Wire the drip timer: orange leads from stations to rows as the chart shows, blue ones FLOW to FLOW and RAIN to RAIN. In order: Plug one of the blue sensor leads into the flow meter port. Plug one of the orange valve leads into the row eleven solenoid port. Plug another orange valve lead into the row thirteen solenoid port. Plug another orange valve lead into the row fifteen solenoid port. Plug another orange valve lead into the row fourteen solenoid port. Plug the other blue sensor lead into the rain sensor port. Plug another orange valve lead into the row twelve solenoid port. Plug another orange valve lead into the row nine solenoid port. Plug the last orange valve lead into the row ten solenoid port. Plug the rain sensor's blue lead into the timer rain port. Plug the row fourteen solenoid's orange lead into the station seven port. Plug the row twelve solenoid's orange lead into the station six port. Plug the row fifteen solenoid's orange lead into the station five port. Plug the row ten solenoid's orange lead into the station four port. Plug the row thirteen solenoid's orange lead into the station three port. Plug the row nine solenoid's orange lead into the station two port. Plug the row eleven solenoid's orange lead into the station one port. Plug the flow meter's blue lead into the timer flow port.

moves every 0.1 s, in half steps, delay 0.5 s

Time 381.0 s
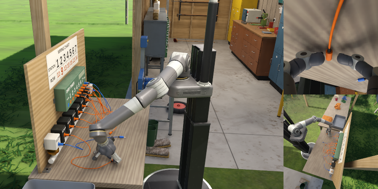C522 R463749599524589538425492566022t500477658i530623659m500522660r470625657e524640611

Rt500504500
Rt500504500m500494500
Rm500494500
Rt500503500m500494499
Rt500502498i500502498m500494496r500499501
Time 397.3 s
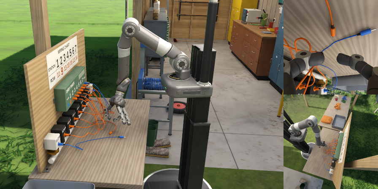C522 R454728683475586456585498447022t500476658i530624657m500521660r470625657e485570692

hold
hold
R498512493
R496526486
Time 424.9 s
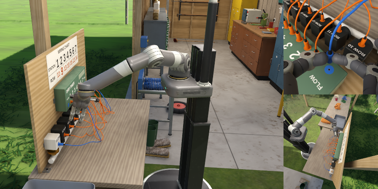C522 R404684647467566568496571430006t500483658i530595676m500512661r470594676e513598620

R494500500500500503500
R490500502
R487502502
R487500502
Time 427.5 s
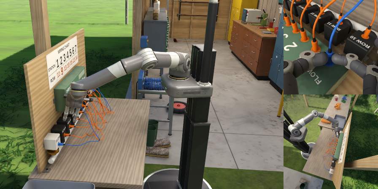C522 R397684647467566568496571429006t500483659i530595676m500512661r470594676e508601623

R511500502502490510500t500501500i500520488r500521487
R514502502501488514500i500515489r500517489
R514502502501486514500i500510492r500513491
R514502502501486514500i500507494r500507494
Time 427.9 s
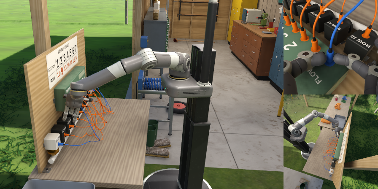C522 R396684647466566567495570429014t500479658i530596676m500516661r470595676e509601622

R510504506501490511500t500501500
R508506507500494506500i500502498r500503497
R503506505
R500502503i500501499r500505496
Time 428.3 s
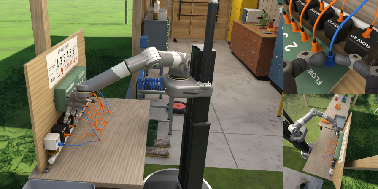C522 R399685647456562565495570429015t500480658i530619662m500517661r470620661e518598617

Rr500505496
Rr500503497
Rt500504500m500495500
Rt500505500
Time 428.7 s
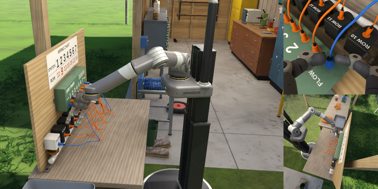C522 R400686648448559562495570429014t500480658i530624658m500517661r470621661e523597615

Rt500505500m500494500r500502498
Rt500504500m500494500
Rt500504500m500494500
Rt500504497i500499501m500492495r500502498
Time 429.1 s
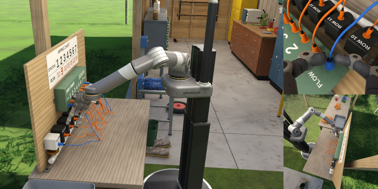C522 R400686648448559562495570429014t500480658i530624657m500517661r470624658e523597615

Rt500513492i500495505m500479486r500499501
Rt500521485i500493506m500468475r500496504
Rt500522484i500493506m500466472r500493506
Ri500492506m500467474r500492506
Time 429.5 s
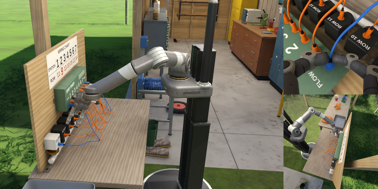C522 R400686648448559562495571429003t500485659i530624657m500512661r470622660e523597615

Ri500492506m500467474r500492506
R493498499i500492506r500493505
R486496498i500492505r500494504
R480496499i500493505r500497502
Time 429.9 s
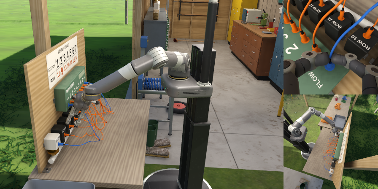C522 R400686649448559562495571429000t500487658i530621661m500510660r470620662e523597615

R474496499
R472496499i500496502r500498501
R470492498t500521486i500502499
Ri500502498r500498501
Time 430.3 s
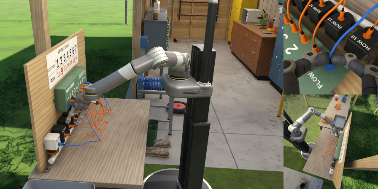C522 R400686649448559562495570429000t500487657i530611668m500509660r470610669e522598615

Ri500499500r500497502
hold
Ri500495502
R473494498t500520486i500496502m500468475r500499500
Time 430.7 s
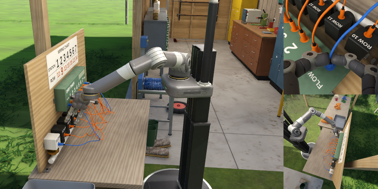C522 R399686649449559562495570429000t500487657i530604673m500509659r470607671e520598616

R484496500t500514491i500504498m500477483r500506496e500506497
R496498499500500500500t500500497i500515490m500496495r500515489
R497500500t500490501i500520486m500510500r500518487
Rt500489502m500512501r500516487
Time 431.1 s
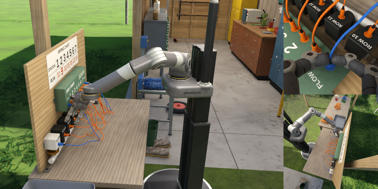C522 R399686649448559562495570429000t500487657i530603673m500509659r470603673e520598616

Rt500489502i500511492m500513502r500510492
R502500501t500495501i500506495m500507501
R504494495m500502501
R506488490t500501500m500499500
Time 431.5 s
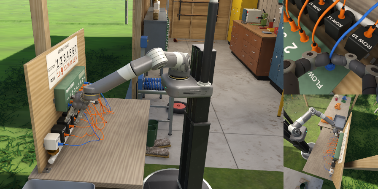C522 R399686649448559562495570429002t500486656i530610668m500510659r470612667e521599615

R509484484t500501500
R512482484
R523486488
R536490495
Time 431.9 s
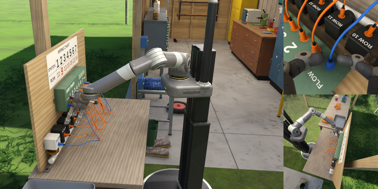C522 R398686649448559562495570429024t500476658i530624658m500523660r470625657e521599615

R555488497
R572486496
R582482494
R583480495
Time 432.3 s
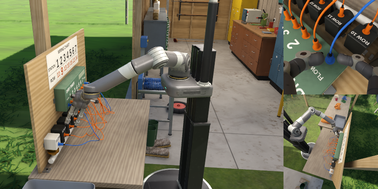C522 R401682645448559562495570429022t500476658i530625657m500522660r470625657e525596614

R582476497
R581470496e575468499
R578462496
R573454495
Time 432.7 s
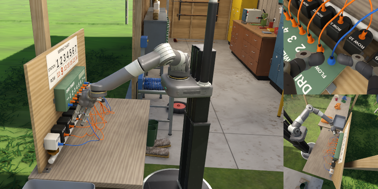C522 R412680645448559562495570429022t500476658i530625657m500522660r470625657e533591612

R568446498
R562442498
R559442496
R554444496
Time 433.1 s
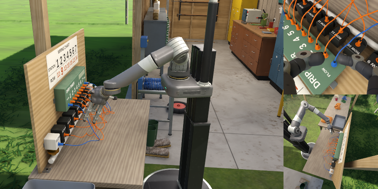C522 R432674643448559561496570429022t500476658i530625657m500522660r470625657e554580612

R541458498
R527470499
R511484499
R503496500
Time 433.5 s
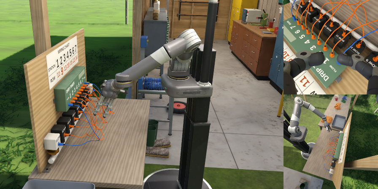C522 R445663643448559561496570429022t500476658i530625657m500522660r470625657e565572616

hold
R500500500
hold
hold
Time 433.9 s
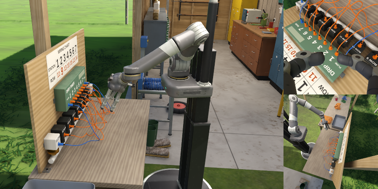C522 R455654642448559561495570429022t500476658i530625657m500522660r470625657e574565622

hold
hold
hold
hold
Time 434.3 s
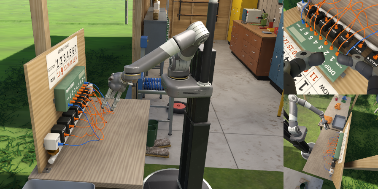C522 R455653642448559562495570429022t500476658i530625657m500522660r470625657e574565622

hold
hold
hold
hold
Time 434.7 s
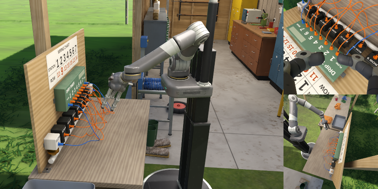C522 R455653642448559562495570429022t500476658i530625657m500522660r470625657e574565622

hold
hold
hold
hold
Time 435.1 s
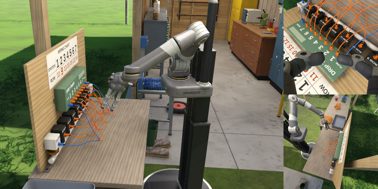C522 R455653642448559562495570429022t500476658i530625657m500522660r470625657e574565622

done
